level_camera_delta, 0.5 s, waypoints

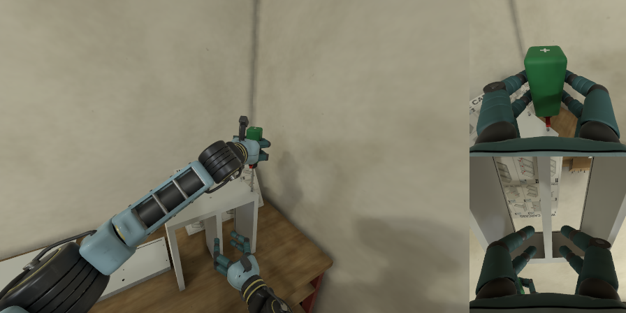R -27 459 388, -50 -2 87, -87 -3 -50, 38, tips 18 -27 131, 19 27 131, -19 27 131, -19 -27 131. L 63 193 522, 42 17 89, 90 3 -43, 34, tips 20 22 129, 19 -28 131, -19 -27 130, -19 23 130. Base. Head -10 24. Camera 644, 0 40 92, 100 0 0

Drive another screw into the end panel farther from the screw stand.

R500501502500500500499t500500500i500500500m500500500r500499500 L500514504498501500485t499461476i499558453m499557453r499447456 B500500500
